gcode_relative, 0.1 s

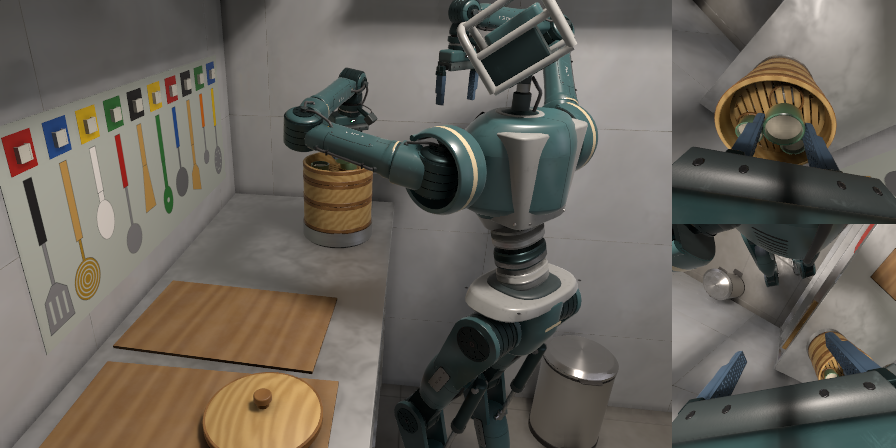R 277 -79 451, 0 0 -100, 0 100 0, 110. L 502 112 280, 17 -2 -99, 15 99 0, 53. Base. Camera -636 999 711, 73 -55 -41, -60 -80 1

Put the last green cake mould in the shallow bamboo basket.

T2 G91 G1 X-1.6 Y0.7 Z-12.6 A0.0 B0.0 C0.0 S46.8
